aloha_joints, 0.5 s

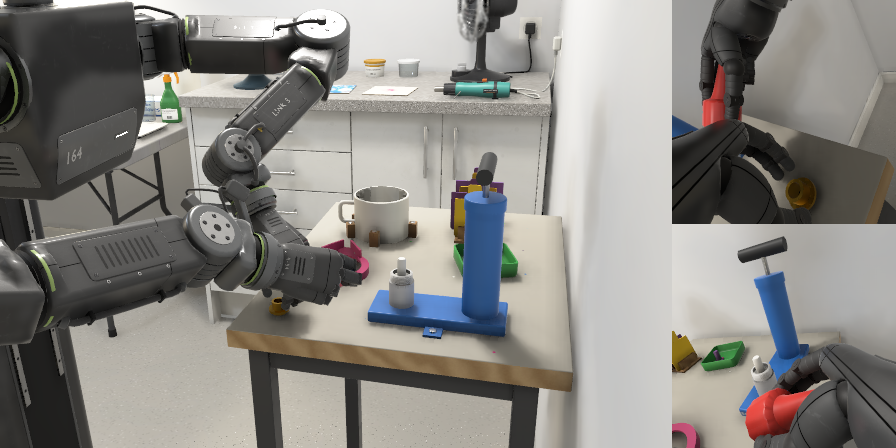R joints 56 59 -85 125 -164 29 -60, 462 -57 932, 3 81 -58, 100 -4 0, 33, tips 13 13 104, 20 58 105, 6 58 106, -8 36 47, -18 35 43. L joints 91 21 -120 129 31 -66 97, 376 -20 876, 0 0 -100, -86 51 0, 34, tips 12 -16 104, 20 -62 105, 5 -63 105, -8 -34 55, -18 -33 50. Torso joints 727. Base. Camera 656 -796 1292, -23 91 -36, 97 23 -3
[1.589, 0.368, -2.095, 2.243, 0.533, -1.148, 1.697, 0.42, 0.012, -0.016, 0.104, 0.020, -0.062, 0.105, 0.005, -0.063, 0.105, -0.008, -0.034, 0.055, -0.018, -0.033, 0.050, 0.984, 1.022, -1.480, 2.179, -2.864, 0.499, -1.043, 0.40, 0.013, 0.013, 0.104, 0.020, 0.058, 0.105, 0.006, 0.058, 0.106, -0.008, 0.036, 0.047, -0.018, 0.035, 0.043, 0.727, 0.000, 0.000, 0.000]

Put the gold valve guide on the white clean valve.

[1.576, 0.362, -2.109, 2.232, 0.510, -1.144, 1.708, 0.32, 0.012, -0.021, 0.104, 0.020, -0.057, 0.105, 0.005, -0.058, 0.105, -0.008, -0.034, 0.055, -0.018, -0.033, 0.049, 0.983, 1.022, -1.480, 2.180, -2.865, 0.500, -1.043, 0.22, 0.016, 0.036, 0.099, 0.018, 0.045, 0.102, 0.006, 0.049, 0.103, -0.008, 0.035, 0.048, -0.018, 0.035, 0.043, 0.727, 0.000, 0.000, 0.000]
